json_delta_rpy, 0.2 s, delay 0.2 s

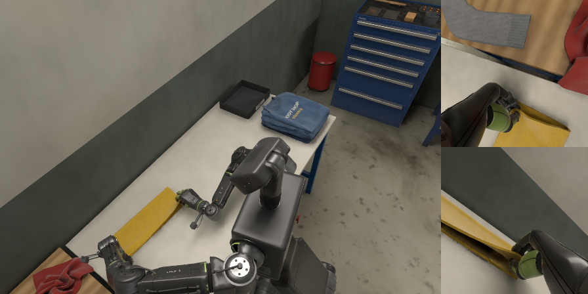R 496 -131 25, 65 -17 -74, 72 -19 67, 0, tips 15 43 122, 21 57 124, 4 56 124, -13 53 122, -28 55 109. L 599 229 30, 48 -47 -74, 53 -52 67, 0, tips 14 -43 122, 21 -57 125, 4 -56 124, -13 -53 121, -28 -55 109. Base. Camera -85 532 1294, 31 -61 -73, -92 -39 -6

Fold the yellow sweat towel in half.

{"right": {"position": {"x": 0.8, "y": -0.5, "z": 1.1}}, "left": {"position": {"x": 0.9, "y": -0.6, "z": 0.6}}}
